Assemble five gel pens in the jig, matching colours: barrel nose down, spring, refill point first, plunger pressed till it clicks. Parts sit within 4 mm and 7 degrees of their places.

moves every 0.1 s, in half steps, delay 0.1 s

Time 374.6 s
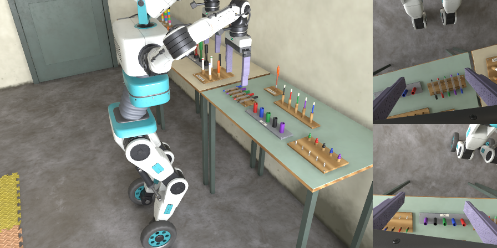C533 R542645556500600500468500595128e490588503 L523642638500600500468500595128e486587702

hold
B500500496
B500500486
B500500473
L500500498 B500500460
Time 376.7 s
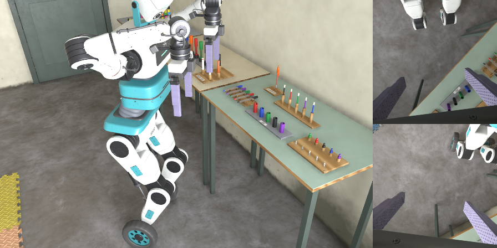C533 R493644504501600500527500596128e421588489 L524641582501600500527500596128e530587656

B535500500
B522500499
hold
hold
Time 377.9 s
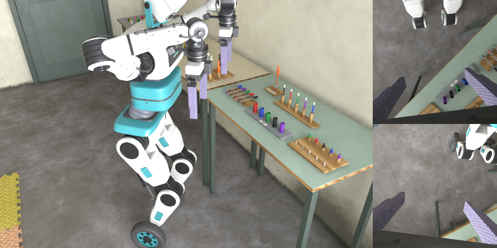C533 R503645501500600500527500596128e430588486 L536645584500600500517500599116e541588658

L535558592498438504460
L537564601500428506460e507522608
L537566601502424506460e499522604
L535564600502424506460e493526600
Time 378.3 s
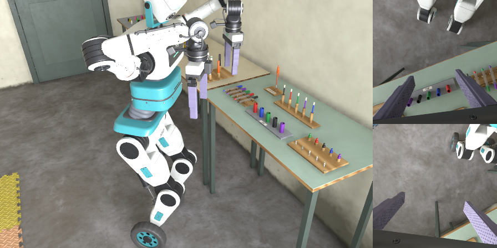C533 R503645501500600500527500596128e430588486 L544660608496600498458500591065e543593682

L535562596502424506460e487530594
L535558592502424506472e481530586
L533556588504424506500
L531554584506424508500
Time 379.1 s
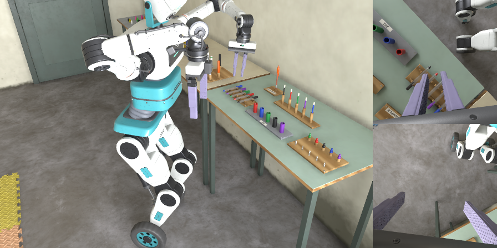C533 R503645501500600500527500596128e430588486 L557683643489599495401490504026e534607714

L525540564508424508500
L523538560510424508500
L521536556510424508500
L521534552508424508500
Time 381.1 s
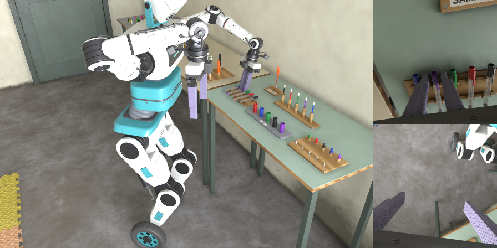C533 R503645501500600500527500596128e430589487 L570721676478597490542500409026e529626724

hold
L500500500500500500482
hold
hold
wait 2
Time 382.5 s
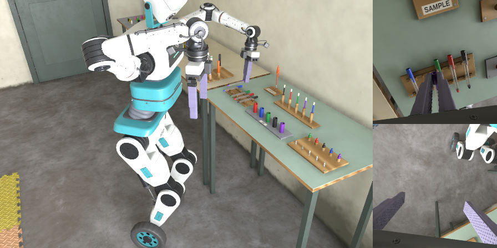C533 R503645501500600500527500596128e430588487 L573701667495598479520481404011e521623730

L535442400467548456500
L535454394467548454500
L532462388467548454500e508496494
L532466386467548454500
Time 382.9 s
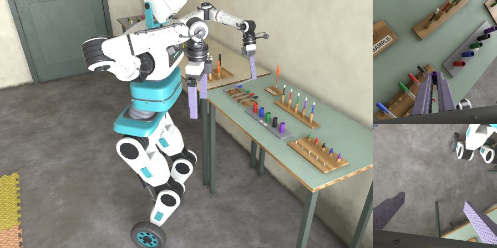C533 R503645501500600500527500596128e430588487 L581690644515588455475459412011e521623730

L532470384465548454500
L530476384465548454500
L530480384465548454500
L528482384467548454500
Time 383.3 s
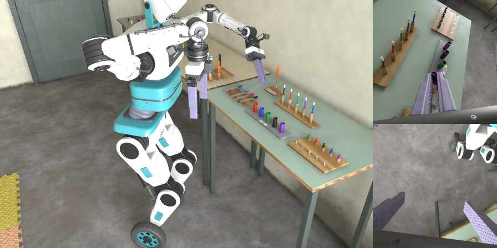C533 R503645501500600500527500596128e430588487 L587683618520567428432457441011e528626725

L526484386467546454500
L524486386465546454500
L524490386465548454500
L522492388467546454500
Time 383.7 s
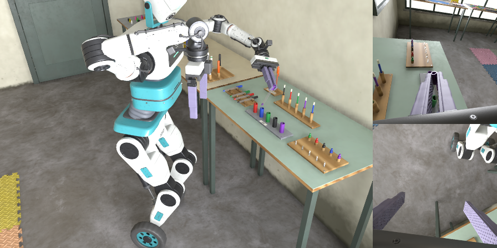C533 R503645501500600500527500596128e430588487 L593680593509542409405476480011e538642711

L521494392469540458500
L521496398476534466500
L517498422486520480500
L511500448494506492500
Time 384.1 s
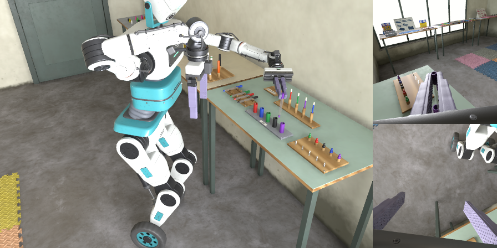C533 R503645501500600500527500596128e430588487 L597679572493524403400499507011e546656687

L506500476
hold
L502502500
hold
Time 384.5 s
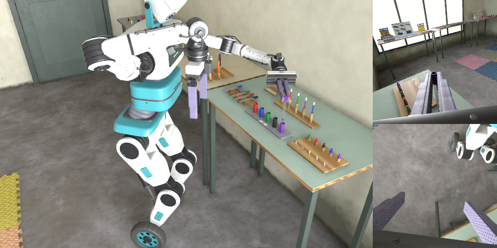C533 R503645501500600500527500596128e430588487 L598679569493524403400500507011e546656684

hold
L500512500
L500526502
L500540500
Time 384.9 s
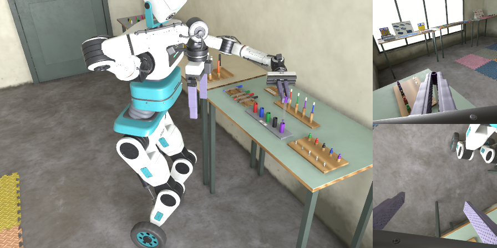C533 R503645501500600500527500596128e430588487 L598682569493524403400500507011e546657683

L500546500
L500546500
L500542500
L500530498
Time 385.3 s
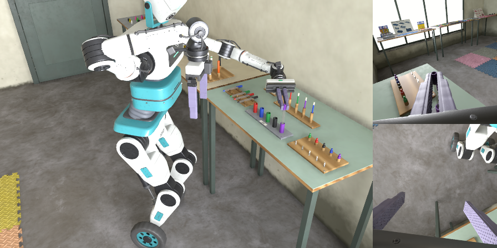C533 R503645501500600500527500596128e430588487 L598691569493524403400500507011e545662680

L500518498502500498500
L500508500
L500504500500500500500
hold
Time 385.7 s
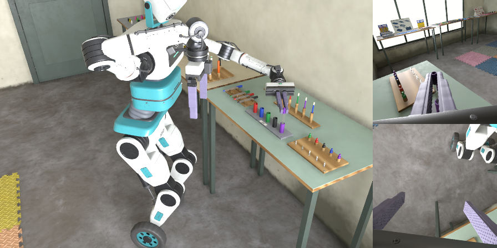C533 R503645501500600500527500596128e430588487 L598694569493524403400500507011e544663679

hold
L500498500500500500515
hold
hold
hold
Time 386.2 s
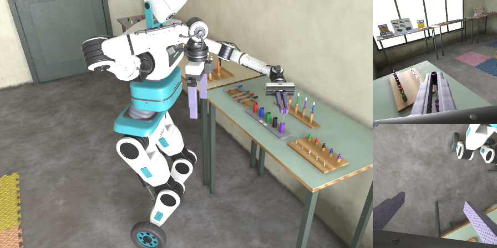C533 R503645501500600500527500596128e430588487 L598694569493524403400500507017e544663679

hold
hold
L500498504
L500484522502498502500e502484526
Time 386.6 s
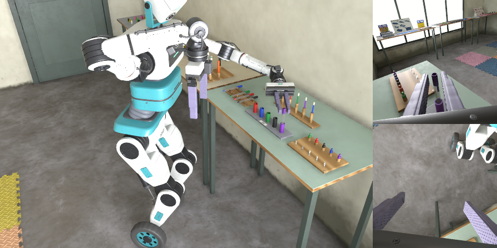C533 R503645501500600500527500596128e430588487 L598694569493524403400500507026e544663679

L503472544504494506500e501472554
L501476566514478520500
L497492578527462538500
L493500582531454546500
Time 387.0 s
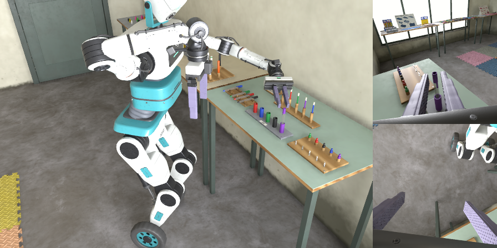C533 R503645501500600500527500596128e430588486 L598689582505535406402485489026e543653698

L489508578531452546500
L487514576531452548500
L487516578533452550500
L485518582533452550500
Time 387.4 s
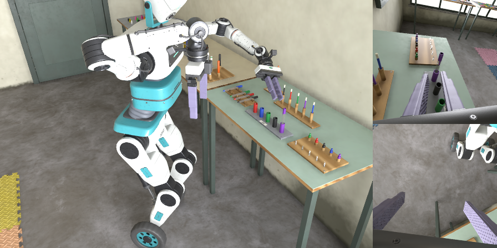C533 R503645501500600500527500596128e430588486 L596691597519556420419463455026e540629710

L483518586535450550500
L483518588537448551500e492428496
L481516588537448551500e494462498
L477518586537448551500e500476492
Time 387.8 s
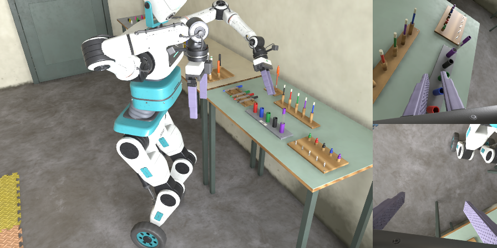C533 R503645501500600500527500596128e430588486 L592695616519581445459455420026e538614711

L477518586537448551500e506488486
L473520584535448552500
L471524582535448552500
L471534582535450550500e522510470
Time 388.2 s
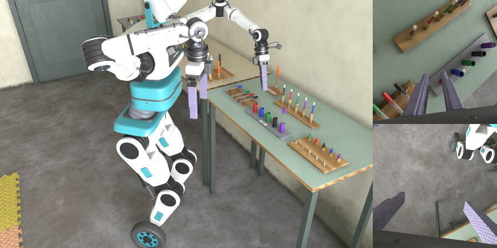C533 R503645501500600500527500596128e430588486 L587699635502596472509472404026e540612707

L471546578535452548500e524526470
L479564560524466536500
L488578534510486516500
L494572514504496504500
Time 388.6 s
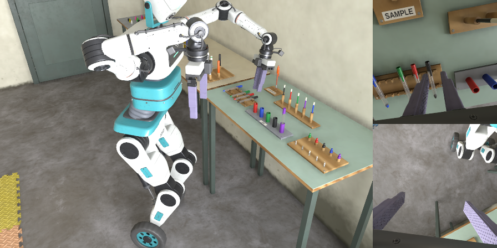C533 R503645501500600500527500596128e430588486 L582710650478597489542499409026e544619703

L498552504e506538498
L500530500
L500512500
hold
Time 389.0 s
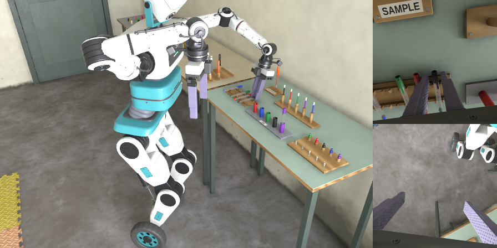C533 R503645501500600500527500596128e430588486 L582721651478597490543500409026e545624702

hold
L500498500500500500483
hold
L500500500
hold
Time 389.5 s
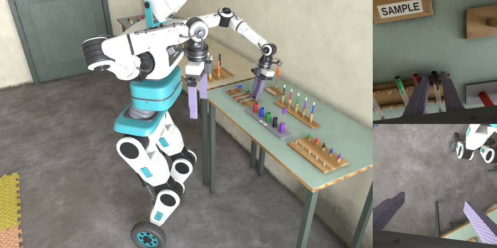C533 R503645501500600500527500596128e430588486 L582720651478597490542500409026e545624702

hold
hold
L500492500498502498497
L502468498498504496500
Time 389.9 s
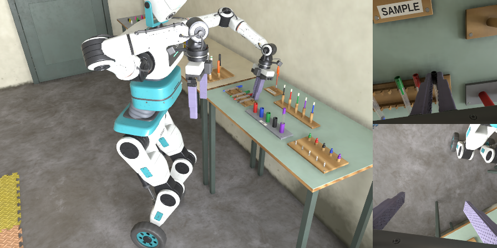C533 R503645501500600500527500596128e430588486 L582720651478597490542500409011e544624703

L504444494492510490500
L510426484482528474500
L514420472471544460500
L513424458467550454500
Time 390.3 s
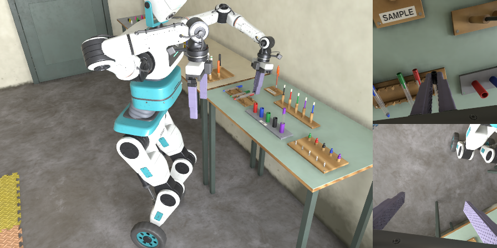C533 R503645501500600500527500596128e430588486 L583707648490598482527486405011e538618713

L515434446465550452500
L517442434465550452500
L517448426465550452500
L515454420465550452500
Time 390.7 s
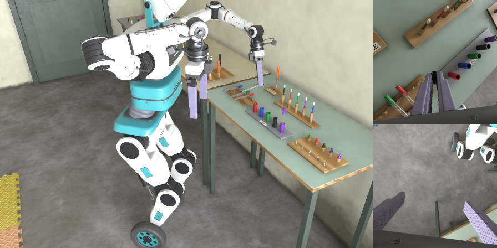C533 R503645501500600500527500596128e430588486 L587692633515587454474459413011e530620722

L515460418465550452500
L513466416465550452500
L513472414465550452500
L511478416467550452500
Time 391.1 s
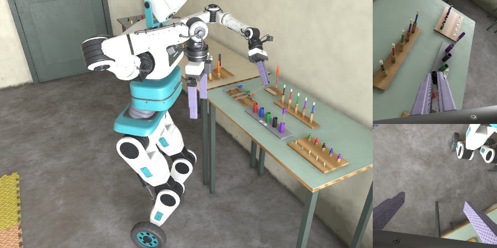C533 R503645501500600500527500596128e430588486 L590684615520565427430458443011e530627722

L509480418467548452500
L507482420467548452500
L505486420467548452500
L503488418467548454500
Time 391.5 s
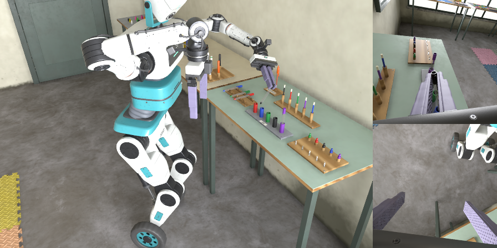C533 R503645501500600500527500596128e430588486 L592680599510543410406475477011e536643713

L503492418469544458500
L503496430480528470500
L503498448490512484500e519516452
L504498474498504492500
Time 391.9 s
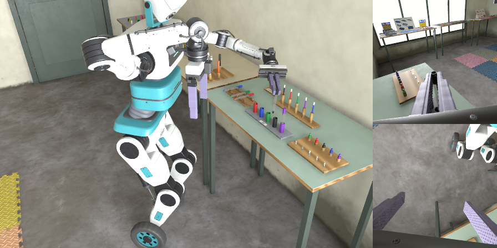C533 R503645501500600500527500596128e430588486 L593679582493524403400499507011e542655698

L502500492
hold
hold
hold
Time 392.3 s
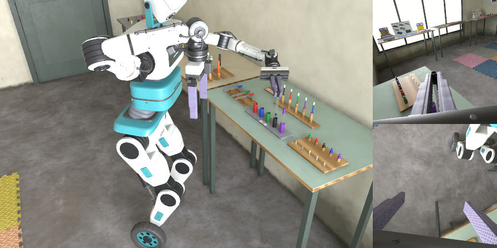C533 R503645501500600500527500596128e430588486 L593679581493524403400500507011e543654697

hold
L500512500
L500526500
L500540500
L500546500
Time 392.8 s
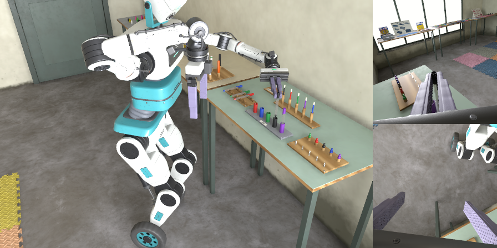C533 R503645501500600500527500596128e430588486 L593683581493525403400500507011e542657696

L500546500
L500542500
L500530500
L500518498
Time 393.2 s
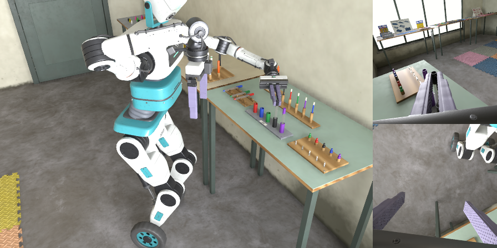C533 R503645501500600500527500596128e430588486 L593692581493524403400500507011e541661694

L500508500
hold
hold
hold
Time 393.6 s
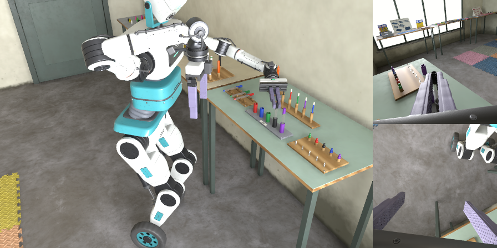C533 R503645501500600500527500596128e430588486 L593694581493525403400500507011e541662693

L500500500500500500515
hold
hold
hold
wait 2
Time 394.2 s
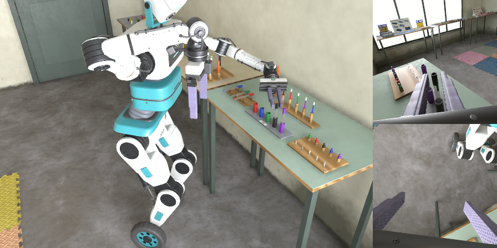C533 R503645501500600500527500596128e430588486 L593694581493525403400500507026e541662693

L502492510500500502500
L502476532500498502500
L501472558508486512500
L495482580522468532500
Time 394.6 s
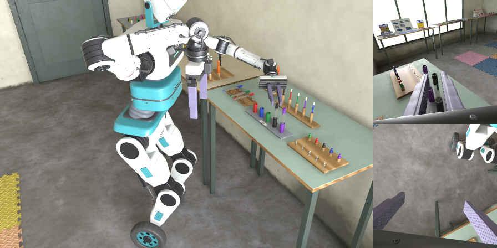C533 R503645501500600500527500596128e430588486 L593690587497527404400496502026e539658701

L491496590531456544500
L489506588533452546500
L489512582531452546500
L487514580529454546500e479410540
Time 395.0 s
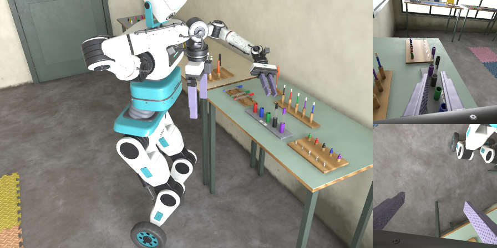C533 R503645501500600500527500596128e430588486 L591691607516550415412468464026e532639719

L485516578531454546500
L483516582533452548500
L481518586533452550500
L479518590533450550500
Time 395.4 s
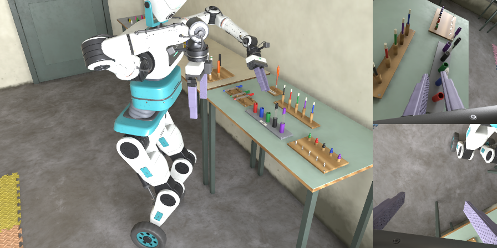C533 R503645501500600500527500596128e430588486 L586694627521577440451455426026e528624725

L477518592535448552500
L475516592537448551500
L473516590537448551500
L471520590537448551500
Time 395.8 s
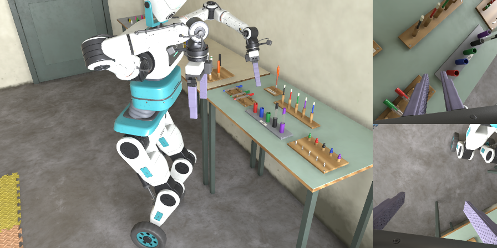C533 R503645501500600500527500596128e430588486 L582697645509593464494465407026e527619724

L469526588535448552500e522480474
L469536588535450550500
L471548582533456546500
L479568556520472530500e522534484
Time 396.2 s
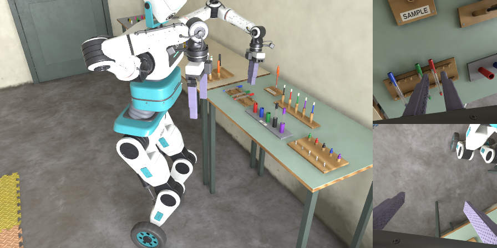C533 R503645501500600500527500596128e430588487 L575707665480597488540497408026e532617719

L488580528508490512500e512540494
L494570512502498502500
L500546502
L500522500
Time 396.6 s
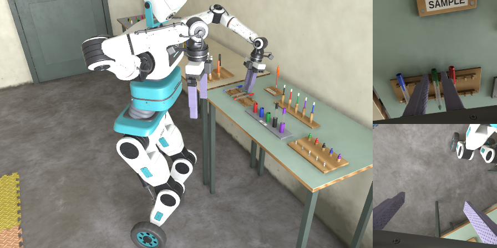C533 R503645501500600500527500596128e430588486 L574720668478597490542500409026e535624717

L500506500
hold
hold
L500500500500500500483
hold
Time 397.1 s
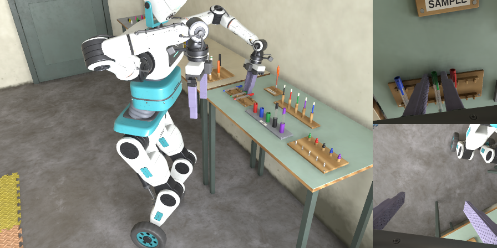C533 R503645501500600500527500596128e430588486 L574720668478597490542500409024e535624717

hold
hold
L500500498500500500497
hold
L502486500498502498500
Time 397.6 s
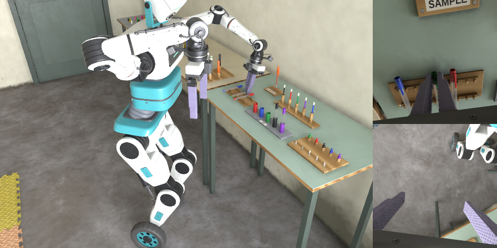C533 R503645501500600500527500596128e430588486 L574720668478597490542500409011e535624717

L502460500498504496500
L506436490490516486500
L510420478478532468500
L515416462469544456500
